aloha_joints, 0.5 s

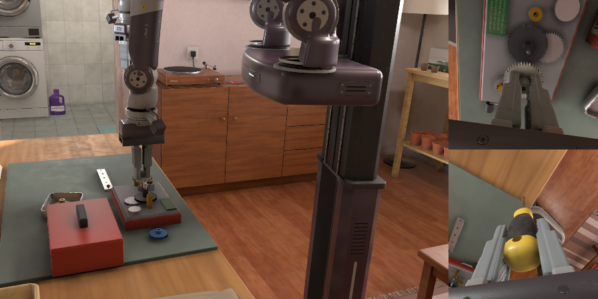R joints 18 27 21 90 0 41 -164, 462 -321 1124, 1 0 -100, -57 -82 -1, 32. L joints -11 54 14 107 3 5 -67, 407 120 939, 1 -1 -100, 96 27 0, 11. Torso joints 883. Base. Camera 352 1134 1331, -13 -94 -31, -99 12 4
[-0.190, 0.940, 0.240, 1.863, 0.053, 0.090, -1.162, 0.12, 0.319, 0.468, 0.371, 1.579, 0.007, 0.713, -2.857, 0.34, 0.883, 0.000, 0.000, 0.000]

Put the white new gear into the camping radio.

[-0.191, 0.980, 0.248, 1.833, 0.049, 0.074, -1.157, 0.08, 0.319, 0.468, 0.371, 1.579, 0.007, 0.713, -2.856, 0.00, 0.883, 0.000, 0.000, 0.000]
